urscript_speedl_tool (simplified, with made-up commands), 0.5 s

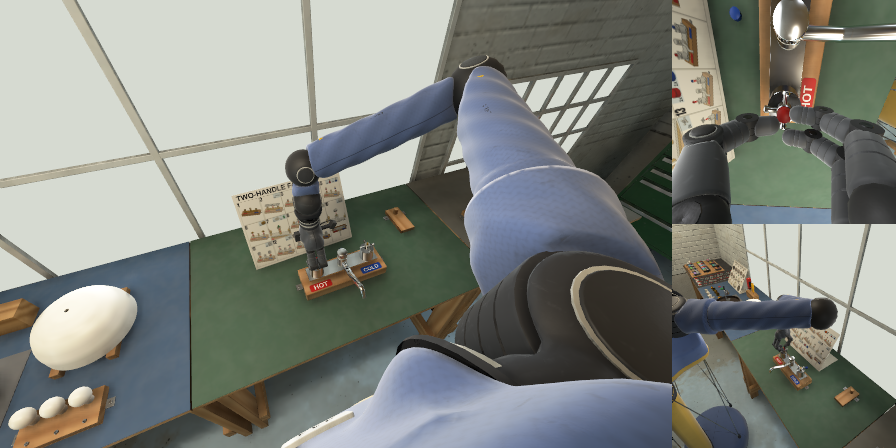R -79 710 527, -1 100 0, 38 0 -93, 7, tips 0 -17 159, 15 16 161, -15 9 158. Base. Camera 849, 0 71 70, 100 0 0

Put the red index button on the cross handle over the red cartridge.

speedl(in_tool([0.000, 0.000, 0.000, 0.00, 0.00, 0.00]), a=5)
rq_move(232)
set_thumb([0.000, -0.016, 0.004])
set_index([0.000, 0.019, 0.005])
set_middle([0.000, 0.012, 0.001])
set_base([0.000, 0.000, 0.000])
